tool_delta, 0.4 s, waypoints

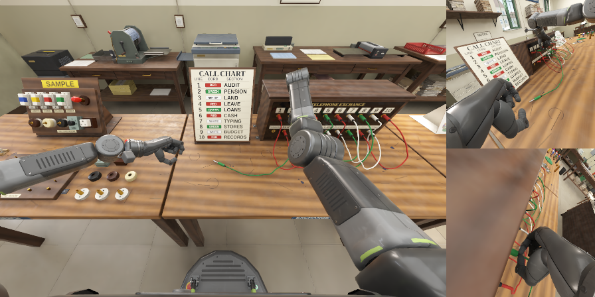R 334 441 552, -21 98 1, 97 21 -14, 0, tips 15 37 107, 19 52 108, 7 45 63, -10 44 56, -22 42 51. L -172 456 373, 52 85 0, -56 34 -76, 7, tips 18 -31 106, 18 -63 108, 6 -43 74, -10 -40 66, -21 -39 60. Base. Head 0 46. Camera 611, 0 73 68, 100 0 0

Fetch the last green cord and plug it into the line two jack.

R512497496500518500500t503509496i501493495r500499500l500500500 L500500500500500500501t500500500i500500500m500500500r500500500l500500500 B500500500
